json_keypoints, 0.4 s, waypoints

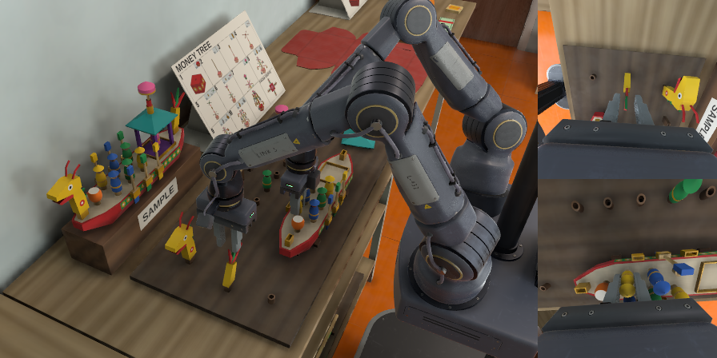R 426 80 872, 0 1 -100, 0 -100 -1, 22. L 487 302 929, 0 0 -100, 100 -1 0, 25. Base. Camera 81 943 1746, 33 -68 -65, -90 -44 0
{"right": {"points": [426.3, 78.8, 992.0, 426.4, 101.0, 872.2, 426.4, 58.7, 871.8]}, "left": {"points": [486.3, 302.2, 1049.0, 509.6, 301.7, 929.1, 464.2, 302.0, 928.9]}, "base": [0.0, 0.0, 0.000]}

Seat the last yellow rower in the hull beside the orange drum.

{"right": {"points": [426.3, 78.9, 992.1, 426.4, 108.9, 872.4, 426.4, 51.2, 871.9]}, "base": [0.3, 0.1, 0.000]}
